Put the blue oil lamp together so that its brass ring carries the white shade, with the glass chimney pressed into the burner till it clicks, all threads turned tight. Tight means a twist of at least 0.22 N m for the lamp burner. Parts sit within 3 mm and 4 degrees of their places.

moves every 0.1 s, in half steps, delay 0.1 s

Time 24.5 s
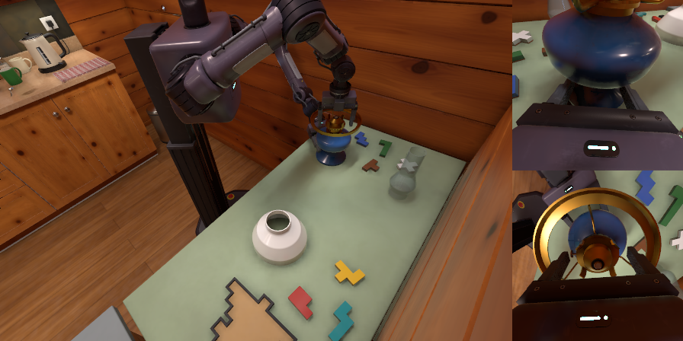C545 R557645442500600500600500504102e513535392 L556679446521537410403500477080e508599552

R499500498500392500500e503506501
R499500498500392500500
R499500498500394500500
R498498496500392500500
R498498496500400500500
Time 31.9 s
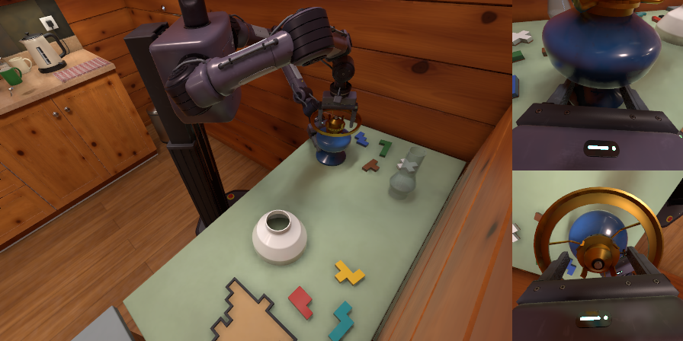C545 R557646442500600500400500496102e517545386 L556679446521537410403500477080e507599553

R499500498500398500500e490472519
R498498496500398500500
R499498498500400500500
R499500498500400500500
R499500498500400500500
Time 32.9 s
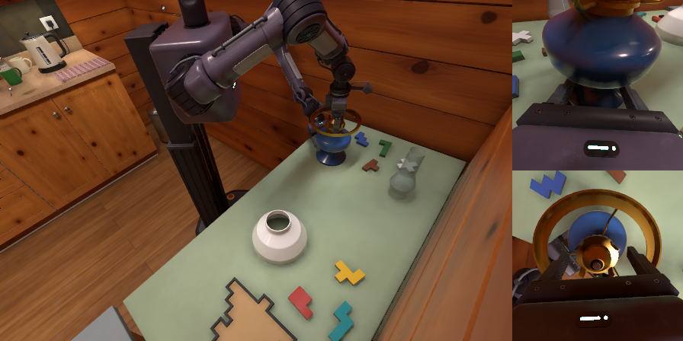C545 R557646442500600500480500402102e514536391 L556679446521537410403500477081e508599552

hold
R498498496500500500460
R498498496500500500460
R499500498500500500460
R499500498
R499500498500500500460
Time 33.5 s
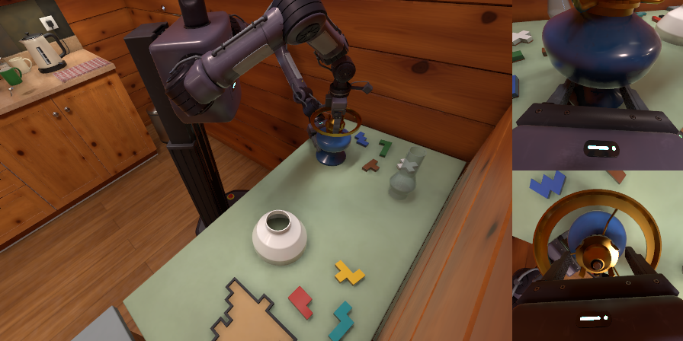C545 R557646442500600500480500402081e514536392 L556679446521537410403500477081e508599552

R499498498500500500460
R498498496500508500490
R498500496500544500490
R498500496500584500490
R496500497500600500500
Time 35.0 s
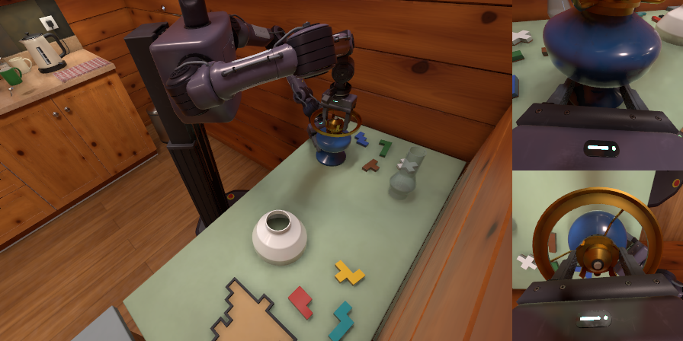C545 R557646442499600500442500581071e520552382 L556679446521537410403500477080e508599552

R496502502500570500500
R496502502500554500500
R496502502500540500500
R499502503499524498500
hold
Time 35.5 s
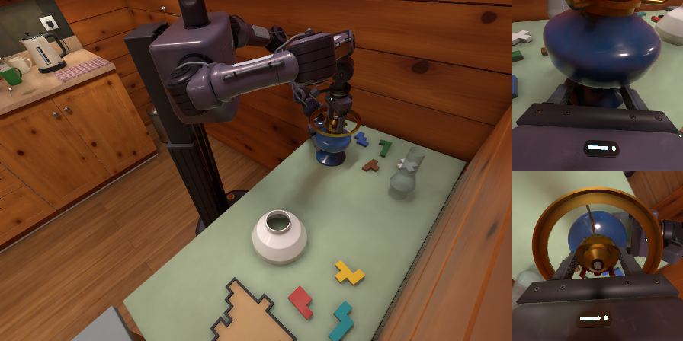C545 R556646442499600500482500598071e520556381 L556679446521537410403500477081e507599552

R501502502
hold
R501502502500502500519
hold
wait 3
R499500498
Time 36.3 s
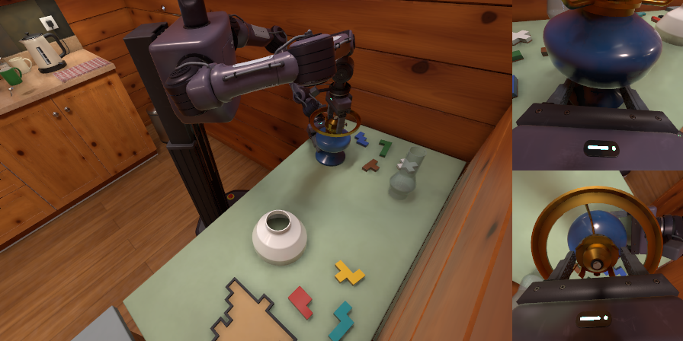C545 R556647443499600500484500599090e520556382 L556679445521537410403500477081e508599552

hold
hold
hold
R499480498e495474507 L497498511
R499458498e489454506 L494486526
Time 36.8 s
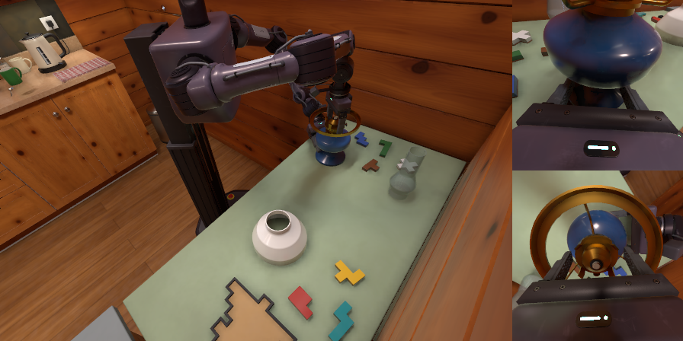C545 R557645442499600500485500599090e520554382 L555679447521538410403499477080e507598553

R497434499e485446506 L487470551
R495424498e482440508 L477462574
R495434498 L480454584
R495454498500492500500 L485446581
R498478496500456500500 L490442569
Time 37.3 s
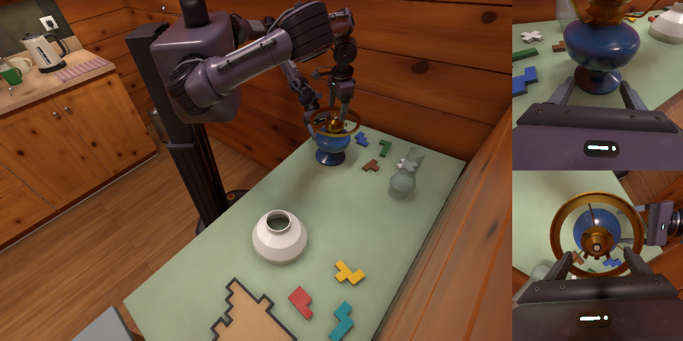C545 R556629443500600500484500599090e516541382 L552669464522539410403500476080e495587566

R501494497500418500500 L494438556
R499500498500402500500 L493444538
R498498496500398500500 L494456522
R496498497500398500500 L496474509
R497500499500398500500e487476518
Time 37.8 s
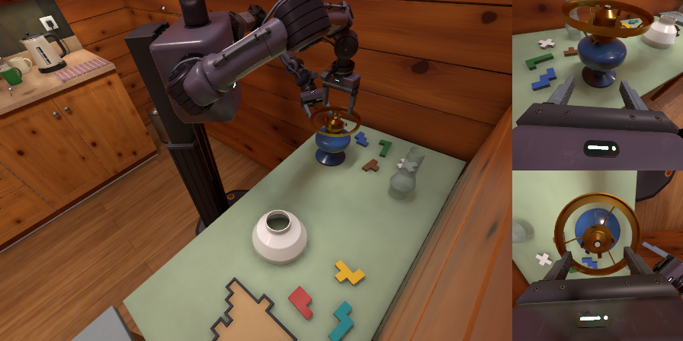C545 R556628442500600500417500556090e513536384 L550656476522539410403500477080e484579573

R497500499500398500500
R500498496499404498500
R504498486498434496500
R510498476495466496500 L496498497
R517498465493476495500e493486508
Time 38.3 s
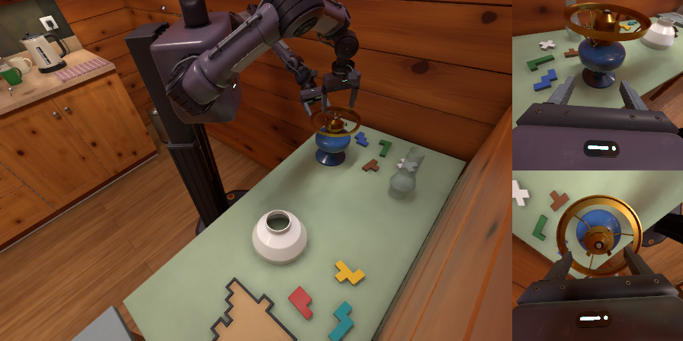C545 R558628440502600498402501479090e510530386 L550655476521539410403500477080e484579573

R523498455491472491500e490484508
R528498451490468490500e489486501
R530498447490468490500e494492497
R533496443490468490500e500500484
R535498440490470490500e507514471
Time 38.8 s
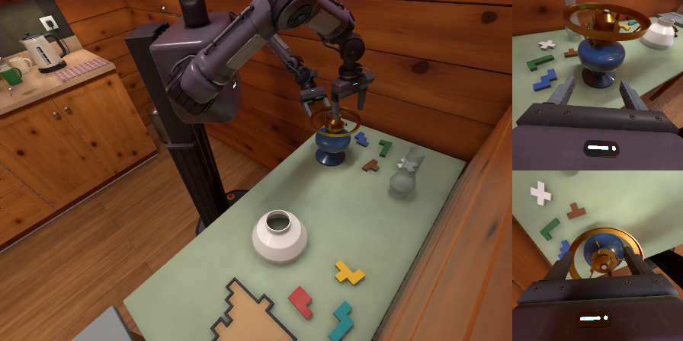C545 R565627428511599491412506453090e508527384 L550655476522539410403500477080e484579573

R542500431491470491500e510524460
R549498423489468492500e513532454
R552496424488468491500e511532453
R552498428490468490500e506530458
R552496433490468490500e504528461
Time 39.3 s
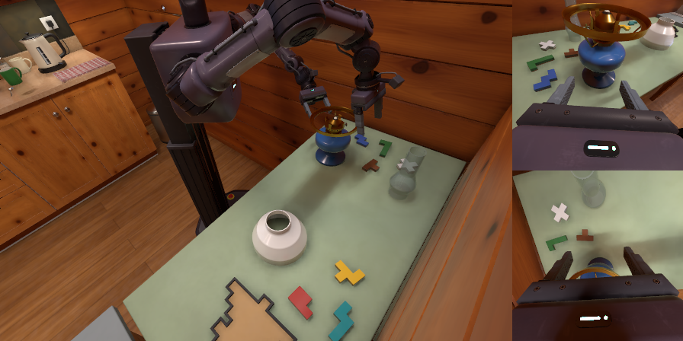C545 R580627407524596486433506426090e510534371 L550655476521539410403500477080e484579573

R551494435488468491500e503528464
R550498438488468491500e502522474
R549504444490468490500e500516479
R546512454490468490500e504524477
R540524464490470490500e508532482
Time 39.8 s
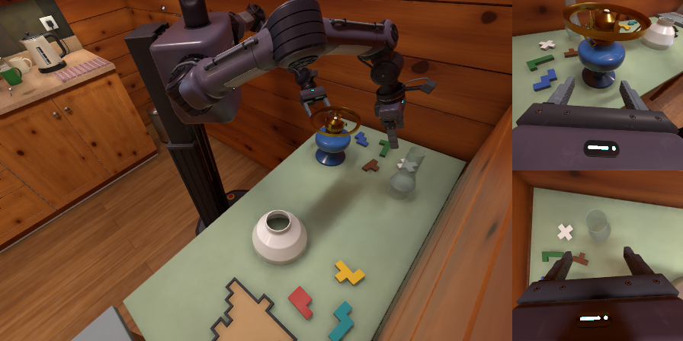C545 R594627392536592486456503410090e510539363 L550655476522539410403500477080e484579573

R529530477493476492500e510536485
R518526490494484494500e509534488
R507514496498492496500
hold
hold
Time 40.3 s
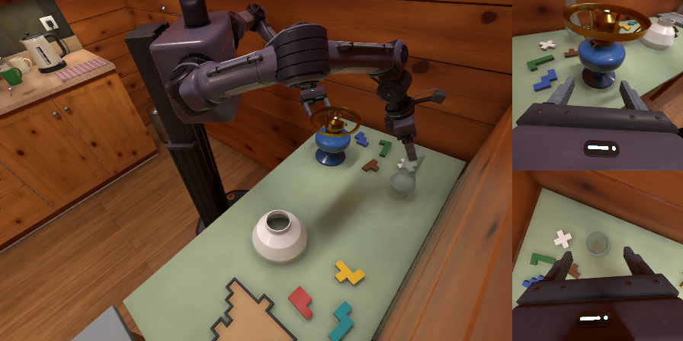C545 R600634389542590488472500404090e511545360 L550655476522539410403500477080e484579573

hold
hold
hold
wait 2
R507518496
R517542493
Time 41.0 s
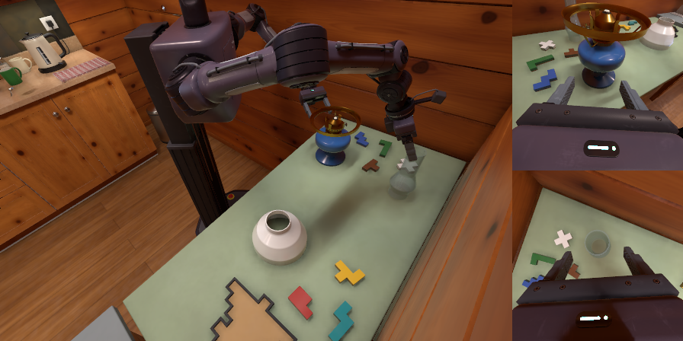C545 R601637388542590487471500404090e511546360 L550655476522539410403500477080e484579573

R525558491
R528562489
R523552492e519554514
R515536494
R506516494499500498500
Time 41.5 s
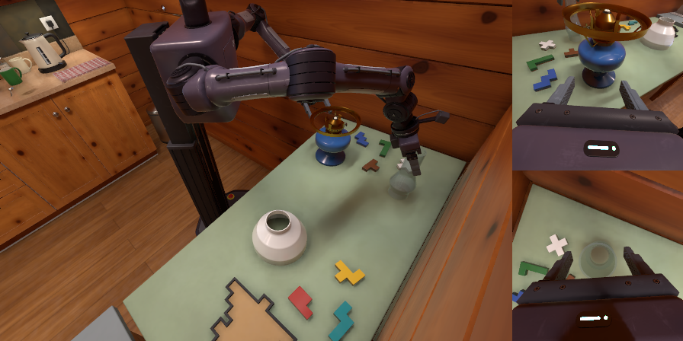C545 R608650386542590488471500404090e516558364 L551655476521539410403500477080e484579573

hold
hold
hold
R496498497500500500460
R496498497500500500460
R497498499500500500460
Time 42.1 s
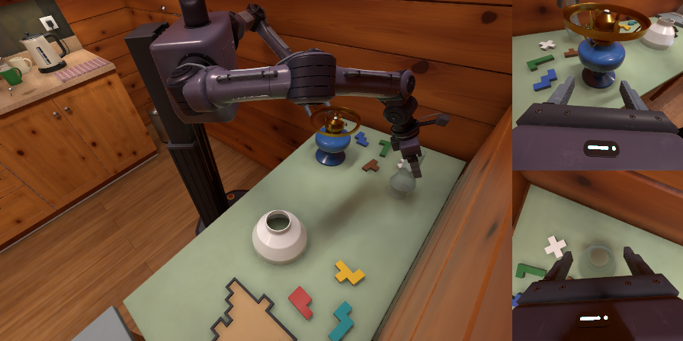C545 R608650386542590487471500404090e516558364 L550655476522539410403500477080e484579573

R497498499500500500460
R497500499500500500460
R497500499502500499460
R496498497502500499460
R496498497500500500460
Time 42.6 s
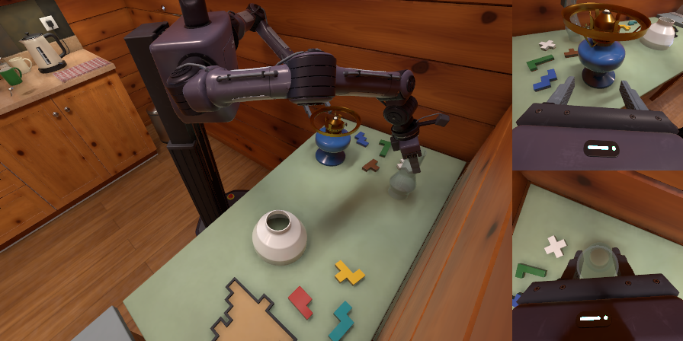C545 R608650386543590487471500404047e516558364 L550655476522539410403500477080e484579573

R497494499500500500490
R497474499500500500490
R495448503500500500490
R487424514
R477408524
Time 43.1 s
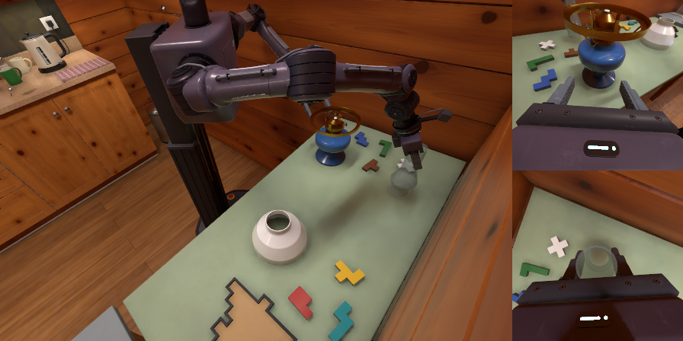C545 R607641388542590487472500404047e515553363 L550655476521539410403500477080e484579573

R472402532500498500500
R467404536500496500500
R460410540500492500500
R452416542500488500500e477452499
R443422545500484500500
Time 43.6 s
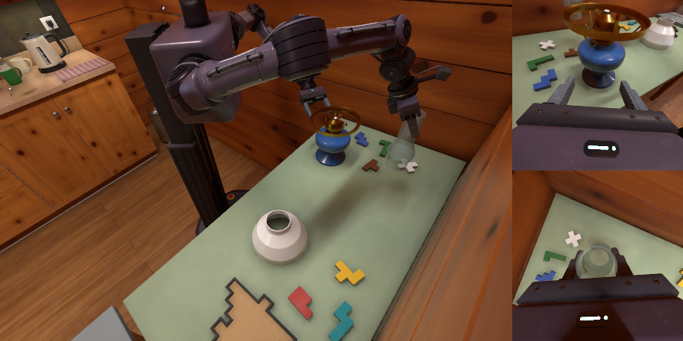C545 R597615399543589490478500403047e509539361 L550655476521539410403500477080e484579573

R436428546500482500500
R432436551500480500500
R430444555500478500500
R427452563501476502500
R431460570501478502500e478464514
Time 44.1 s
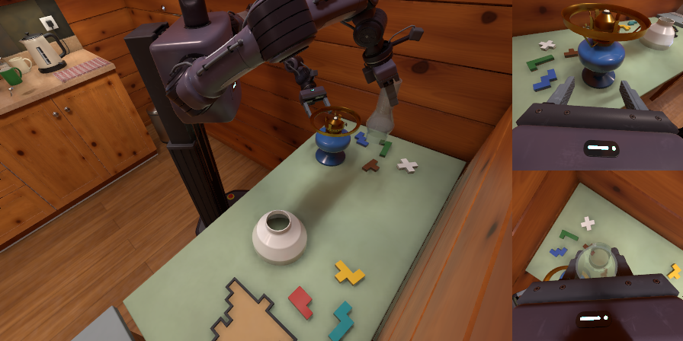C545 R581600412545589497495500400047e501530358 L550655476522539410403500477080e484579573

R433472578500480500500e481458528
R437484585500482500500e493470533
R441496587500482500500e507484537
R446504584500484500500e512492539
R460512561501488502500e513498532
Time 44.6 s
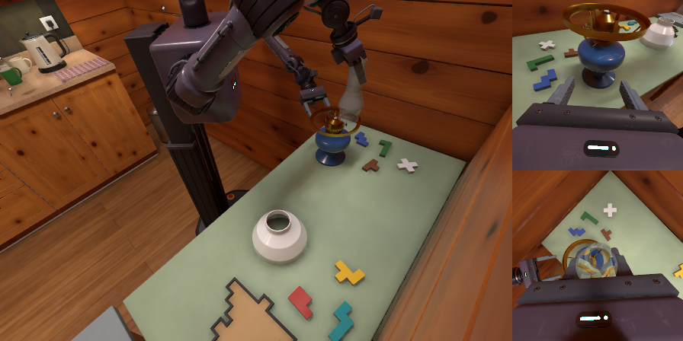C545 R562595437545589506515499401047e499522367 L550655476522539410403500477080e484579573

R474520535501492502500
R488512516
R495502503
hold
hold
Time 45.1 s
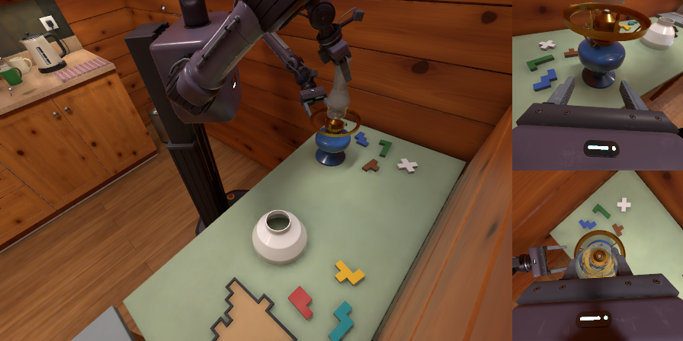C545 R559598443544590508518500402047e501522370 L550655476521539410403500477080e484579573

R496514497502500499500
R496530497
R496532497
R496528497
R496526497
